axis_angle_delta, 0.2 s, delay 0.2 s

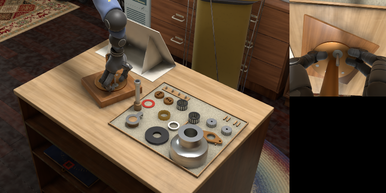R 661 -458 54, -6 -10 -99, 89 -47 0, 52, tips 0 -39 159, 15 36 159, -15 33 161. Base. Camera 2101 -10 1175, -77 -16 -62, -21 98 0

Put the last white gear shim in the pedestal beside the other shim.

position: 0.0 0.0 1.0; rotation: -0.90 0.44 -0.05 0.1; gripper: 4.6; thumb: 0.0 0.5 0.0; index: 0.0 -0.3 0.1; middle: 0.0 -0.2 -0.1
base: 0.0 0.0 0.0
